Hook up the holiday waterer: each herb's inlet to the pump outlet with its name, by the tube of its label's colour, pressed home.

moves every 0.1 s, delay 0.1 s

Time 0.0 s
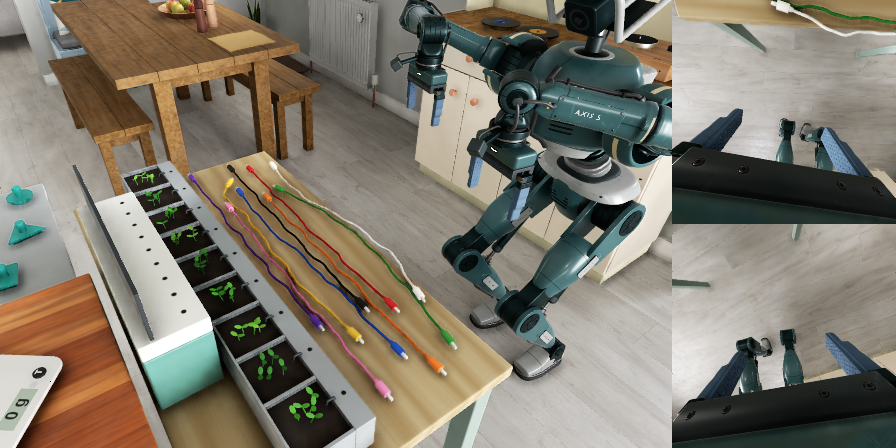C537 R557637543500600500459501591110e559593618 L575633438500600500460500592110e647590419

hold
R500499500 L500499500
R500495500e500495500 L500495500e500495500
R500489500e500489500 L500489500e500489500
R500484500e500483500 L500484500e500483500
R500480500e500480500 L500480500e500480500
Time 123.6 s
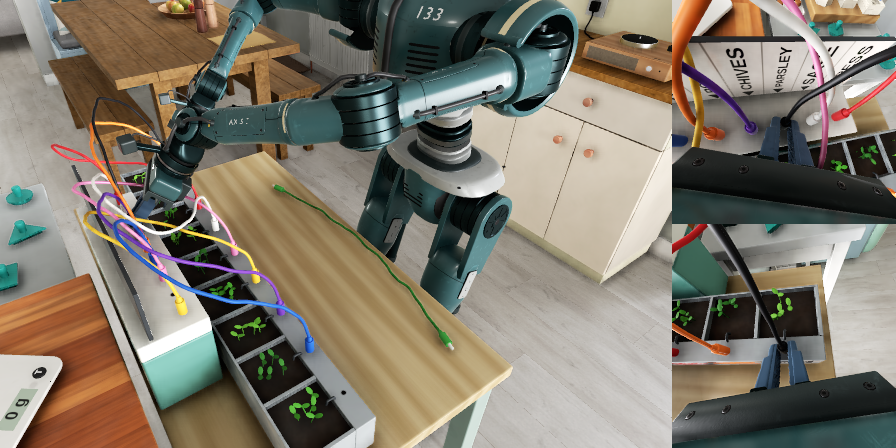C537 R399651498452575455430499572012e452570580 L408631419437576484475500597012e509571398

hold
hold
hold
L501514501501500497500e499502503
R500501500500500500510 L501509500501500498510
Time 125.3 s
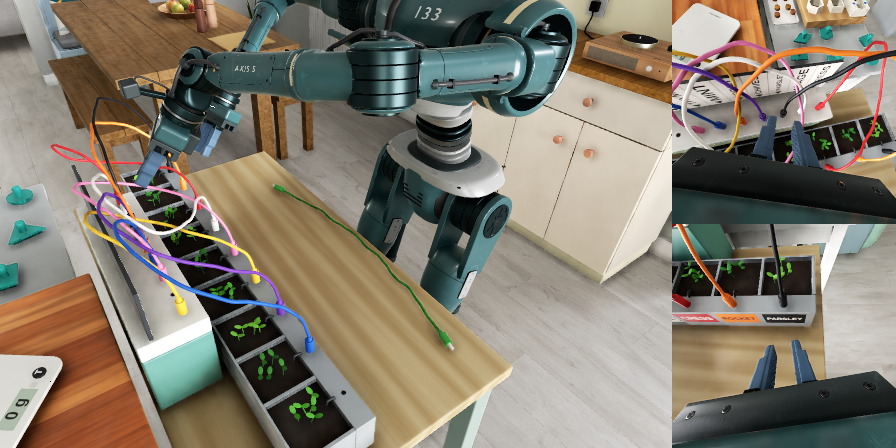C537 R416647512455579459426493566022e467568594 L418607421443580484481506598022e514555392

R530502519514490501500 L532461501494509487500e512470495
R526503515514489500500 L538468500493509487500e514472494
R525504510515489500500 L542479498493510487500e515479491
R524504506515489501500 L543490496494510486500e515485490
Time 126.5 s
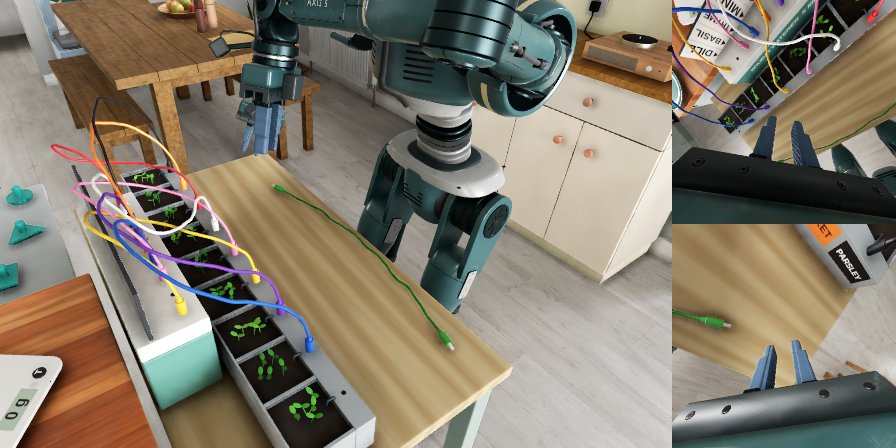C537 R445651518463593499407463506022e461570589 L474595416487595473534530589022e534535379

R512505491515489501500 L546523490494509487500
R511504491515489501500 L545526488494509486500
R513505491515489500500 L544528488493509486500
R512504491515489500500 L543529489493509486500
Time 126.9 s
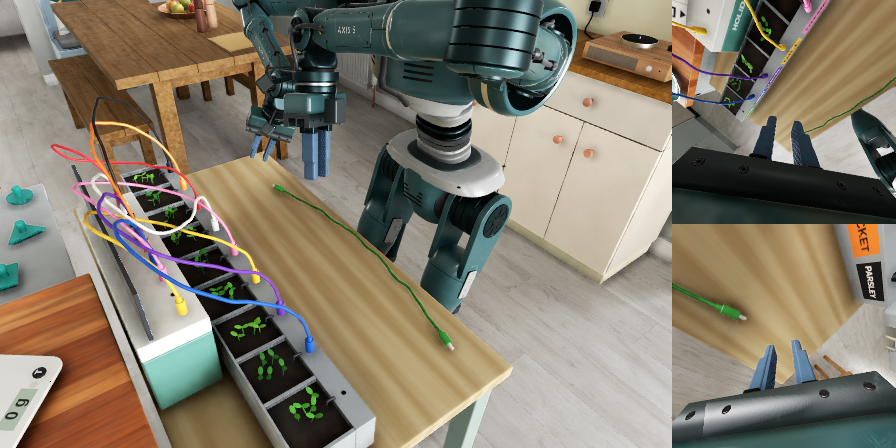C537 R450653514461591514409463483022e447573573 L494605412501594465552530580022e539537374

R512504490515489501500 L542530488494509487500
R512504490515489501526 L540530486494510487526e503511495
R511504490515489500500e487511454 L538532485494510487500e500513496
R510504491514489500500e491510455 L536533485493509487500e495516497
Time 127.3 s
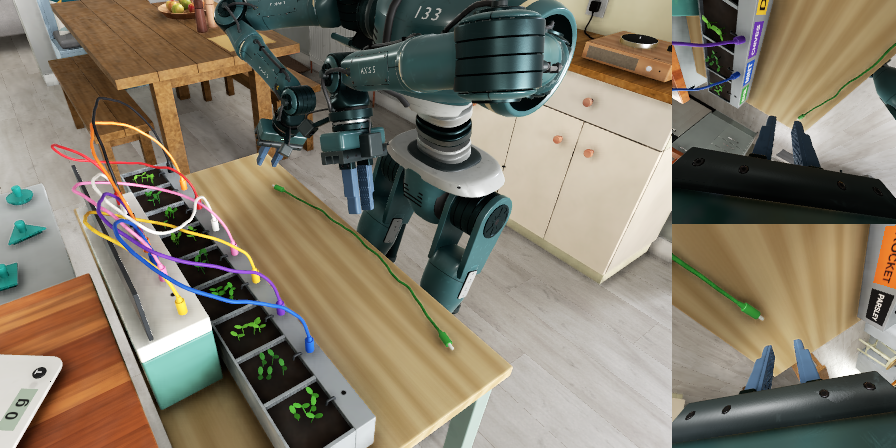C537 R456655510456586527414469460033e439579554 L512618406513588454568525569027e541542371

R510504490514489501500 L534534485493509487500
R511504491515489501500 L532535484494509487500
R511504491515490500500 L531536483494509487500
R510504491515490500500e503508456 L530537482494509487500
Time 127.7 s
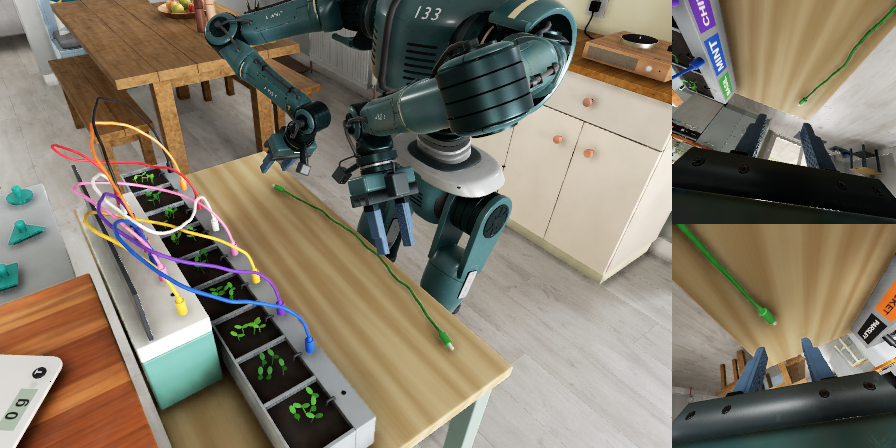C537 R460657506450578537423479440048e437584534 L526634399523579444581517556048e539551370

R510503491515489501500e504503452 L528536483494509487500
R509503491514489501500e507500453 L527535483494509487500
R508503491512491500500e509498458 L525533484494508489500
R507503493510493500500e509497464 L522529486495507492500
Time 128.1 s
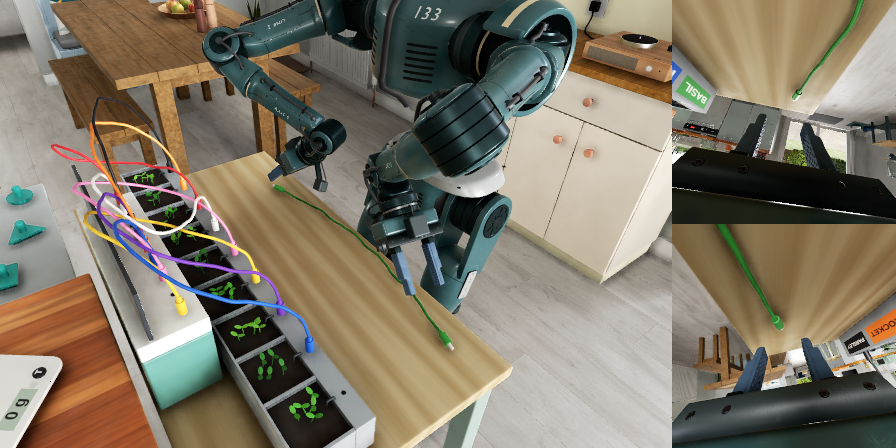C537 R465658502443568545433493426048e439587515 L538649391529568433590504544048e535563371

R506502495506496500500e507497475 L516522490498504495500
R504501497502498500500e504496485 L510514493e505512498
L505507497500500500500e506508497
hold
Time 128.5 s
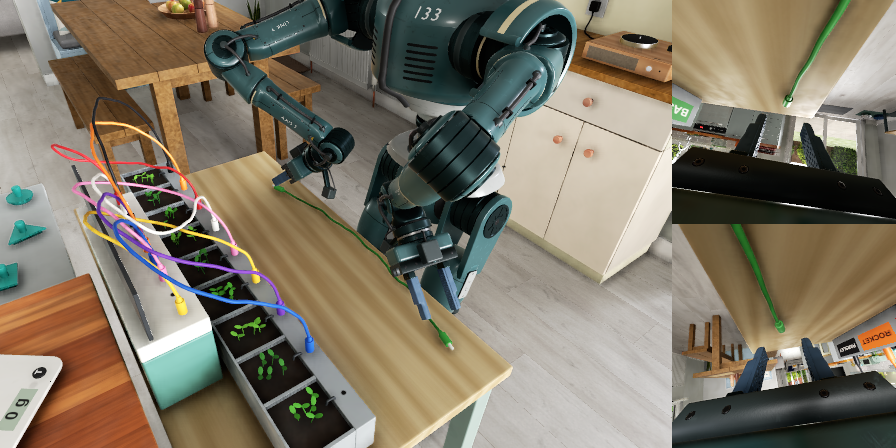C537 R467659500440565547438498422048e442585503 L545658387530564429592500539048e534571371

R500500500 L500500500500500500500
L500499500
hold
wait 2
R498503501501500500472 L501503498500501500472
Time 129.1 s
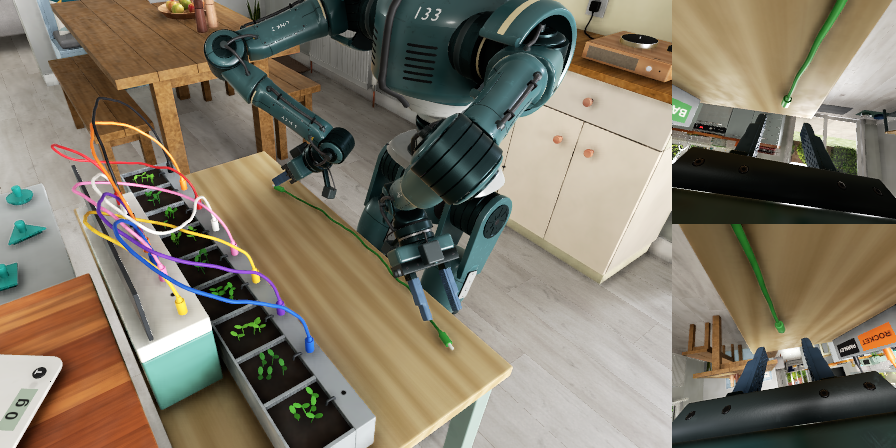C537 R467659500440565547438498422048e442585503 L545658387530564429592500539048e535572371

R496506504501499500500 L502507495e508506495
R493510507501499500500 L504511491500501500500e516512492
R491514508 L504514489e517513492
R493515506 L503516491e513514495
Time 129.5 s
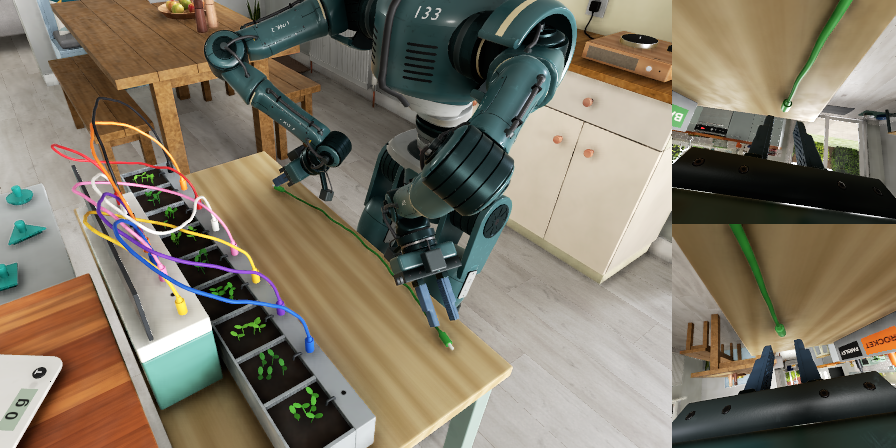C537 R465662502440564547438500421025e442585504 L546662384529564429593500538024e538575369

R496514503 L502515495e511515497
R499512501 L500513498e509512497
R500510500500500500480 L500510499500501500480e507511499
R500506500 L500506500e507508498
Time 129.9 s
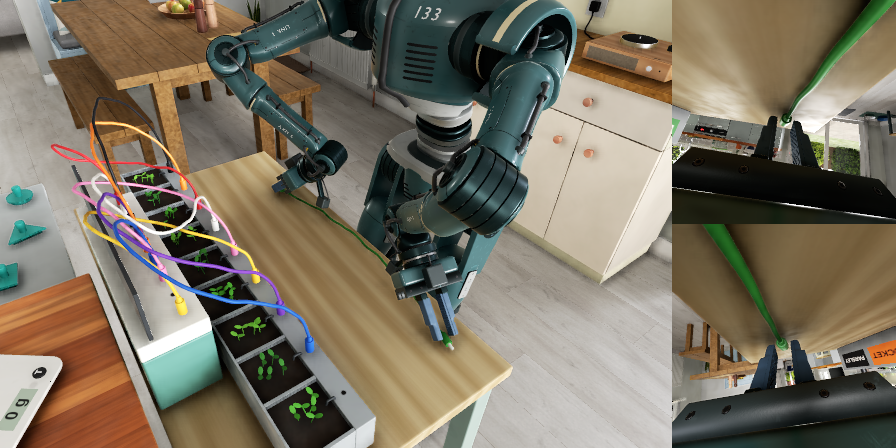C537 R463668503440564547438499421020e442588505 L547668382529564429593500538020e543581368

R500503500 L500503500e507506498
hold
hold
hold
R500498500 L500498500
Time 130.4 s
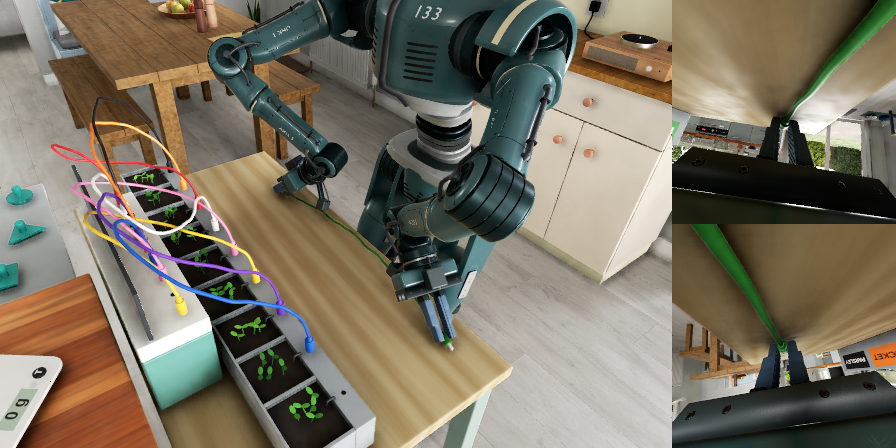C537 R463669503439564547438499421012e443589505 L547668382529564428593500537013e546583367

R500493500 L500493500
R499483499499501500500 L500487499501499501500
R499476496498502500500 L501484497501497503500
R500470491494505500500 L501485494502495506500e524487488
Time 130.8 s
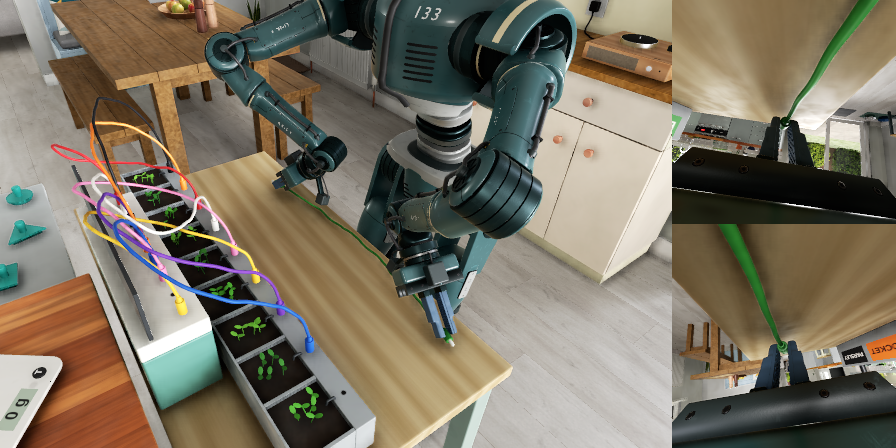C537 R463664503440565547438499422012e441587505 L547665382528565429593501538013e547581366

R499464486490508500500 L502488491504493509500e538488485
R499458481487510501500e492464507 L503490487505491511500e549488484
R499455478486511501500e494454502 L502491486505490513500e554490488
R499454476486512500500e498448500 L501492486505490514500e555493493
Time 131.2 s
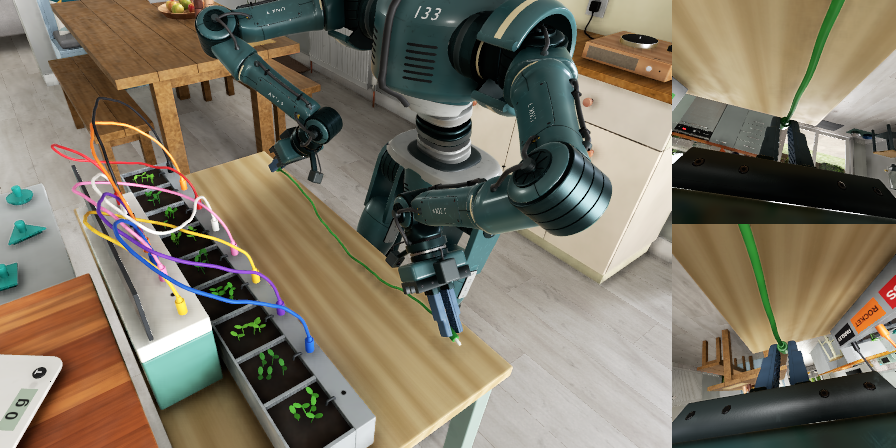C537 R463647496445572543429487431012e438575509 L548659377527573437587511549013e562575361

R499455474486512500500e502445501 L501493486505490514500e554493498
R499456471486511500500e505450503 L500495486505489513500e551496502
R499457469486511500500e505461507 L499497486505489513500e547498505
R497459466485512500500 L499498487505490513500e544499507
